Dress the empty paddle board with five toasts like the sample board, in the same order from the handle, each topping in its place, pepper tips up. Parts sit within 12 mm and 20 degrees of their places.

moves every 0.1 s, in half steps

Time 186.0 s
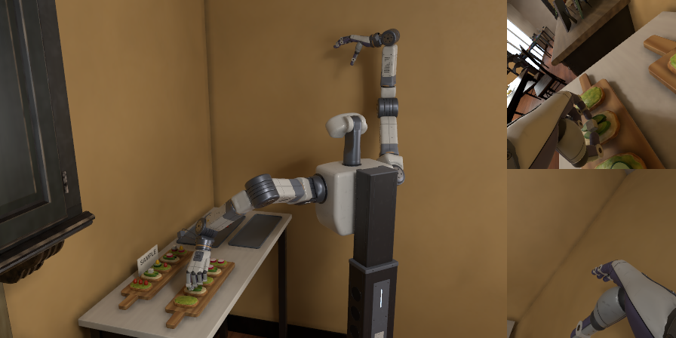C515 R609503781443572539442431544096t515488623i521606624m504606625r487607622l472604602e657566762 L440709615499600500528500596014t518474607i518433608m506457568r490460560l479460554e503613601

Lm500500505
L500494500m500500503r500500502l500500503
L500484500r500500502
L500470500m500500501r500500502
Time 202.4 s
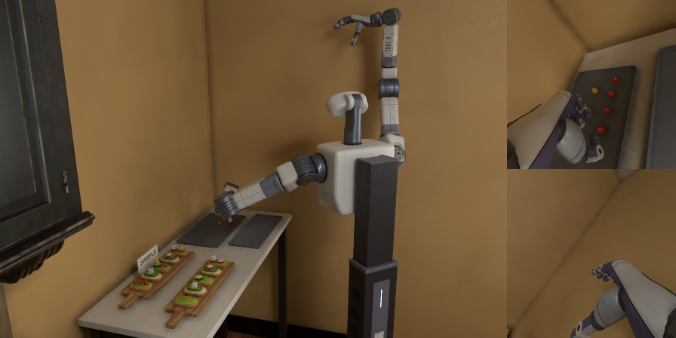C515 R609481781443573539442431544096t515488623i521606624m504606625r487607622l472604602e657544762 L461709784500600499544499410015t517474606i517432608m507456574r490460566l479461560e470652680

hold
hold
hold
L498516500
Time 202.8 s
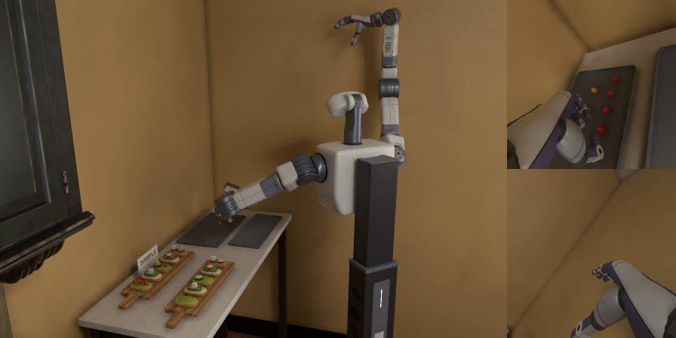C515 R609481781443572539442431544096t515488623i521606624m504606625r487607622l472604602e657544762 L461710784500600500544500410015t517474606i517432608m507456574r490460566l479461560e470652680

L496532501502500500500
L496542501
L496538501
L498530500
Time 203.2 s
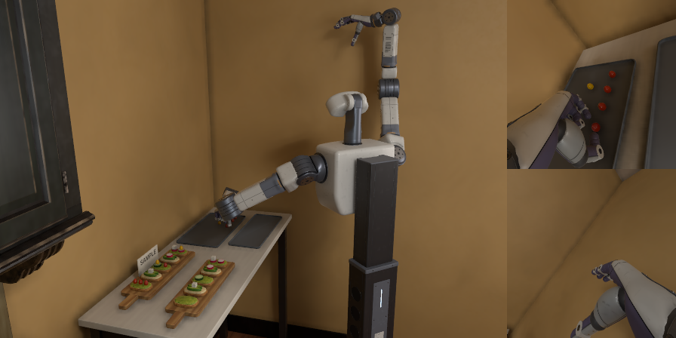C515 R609481781443573539442431544096t515488623i521606624m504606625r487607622l472604602e657544762 L461717785500600500544500410015t517474606i517432608m507456574r490460566l479461560e471654680

L500522500t500495500i500505500
L502514500
Li501505500
L500500500i501505500
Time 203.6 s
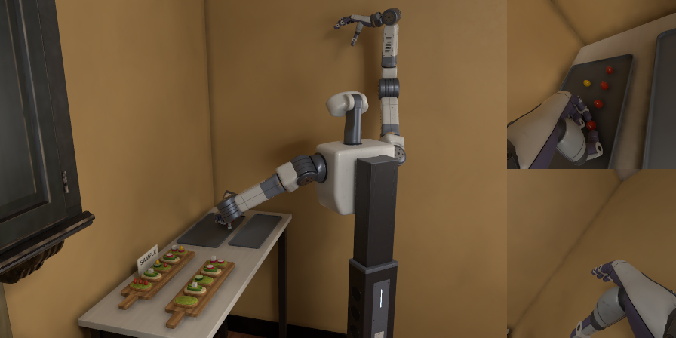C515 R609481781443572539442431544096t515488623i521606624m504606625r487607622l472604602e657544762 L461720785500600501544500410008t517470606i518437608m507456574r490460566l479461560e472656681

Lt500499500i500505500
Lt500498500i500505500
Lt500497500i500502500
Lt500499499i500502499
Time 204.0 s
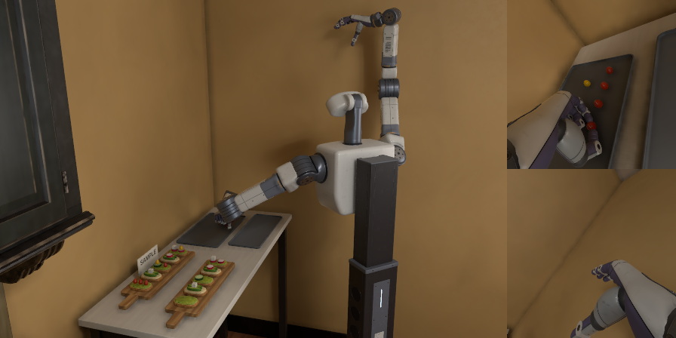C515 R609481781443572539442431544096t515488623i521606624m504606625r487607622l472604602e657544762 L461720785500600501544500410005t517469607i518441608m507456574r490460566l479461560e472656681

Lt501498498i501503498m500500497r500500497l500500498
hold
Lt501496499i501505498m500500497r500500497l501500497
Lt500497499m500500497r500500497
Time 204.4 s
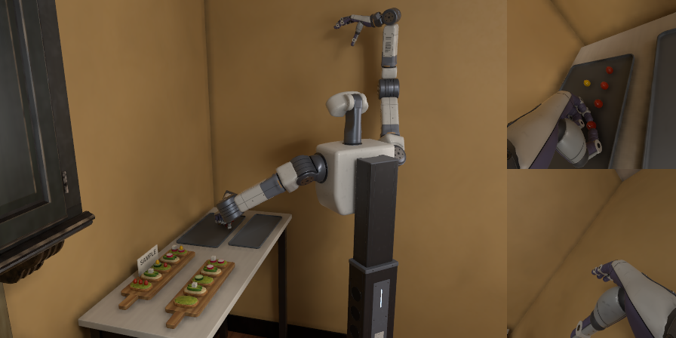C515 R609481781443572539442431544096t515488623i521606624m504606625r487607622l472604602e657544762 L461720785500600500544500410004t518468606i519441608m507456571r490460563l479461557e472656681

L500498500m500500497l501499497
L500492500m500500497r500500497
L500482500
L500470500m500500497r500499498l500500498
